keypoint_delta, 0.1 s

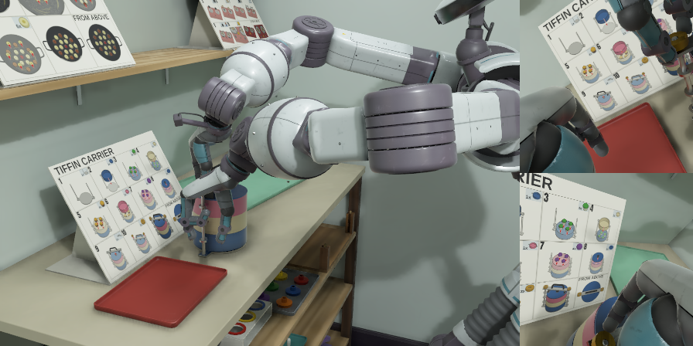R -135 436 1335, 0 100 0, -30 0 95, 18, tips 21 31 153, 22 86 154, 9 53 88. L -114 499 1165, -1 100 -1, 97 0 -24, 28, tips 21 -25 153, 22 -91 155, 9 -54 93. Base. Camera 635, 0 29 96, 100 -1 0

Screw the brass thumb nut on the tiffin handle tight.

R500500501510500500489500500t501499500i500500501m500500503 L500500500504500499495500501t500500500i500500500m500500500 B500500500
